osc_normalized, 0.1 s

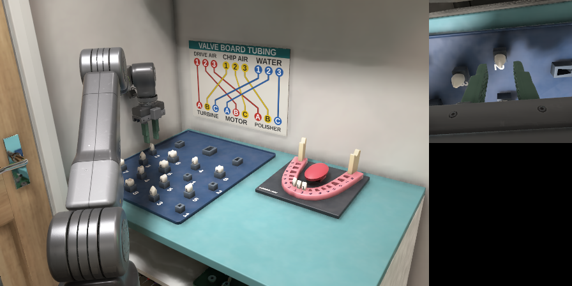R 640 439 69, 0 -1 -100, 100 -3 0, 33. Base. Camera -256 -512 595, 73 55 -40, 59 -81 -4

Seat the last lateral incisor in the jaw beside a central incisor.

[0.000, 0.000, 0.000, 0.000, 0.000, 0.000, 0.40, 0.000, 0.000, 0.000]
